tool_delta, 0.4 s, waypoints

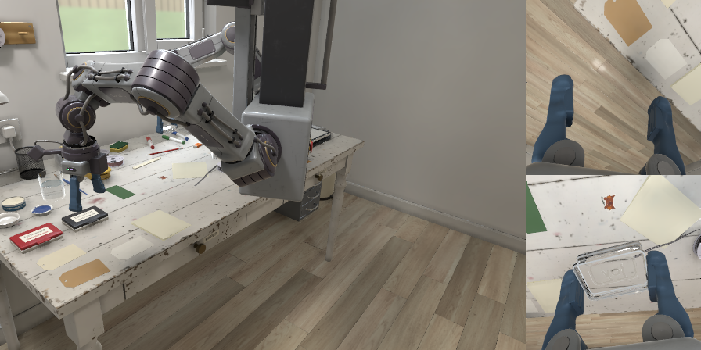R -314 400 1267, 0 100 0, 47 0 88, 59. L -345 381 696, 0 100 0, 15 0 99, 72. Base. Camera 743, 2 41 91, 100 -6 0

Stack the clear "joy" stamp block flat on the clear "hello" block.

R500501500500500500491 L500500500 B482422492
